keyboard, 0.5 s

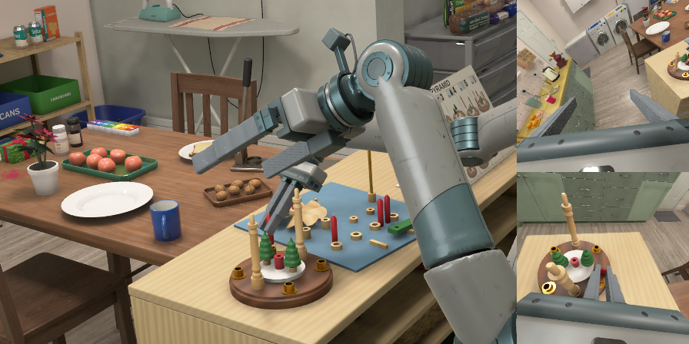R -46 777 1752, -56 71 -43, -61 0 79, 12. L -59 385 1077, -76 52 40, 61 36 70, 128. Base. Camera 876, -3 35 94, 100 9 0

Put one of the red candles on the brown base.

R> a1 f10 x12
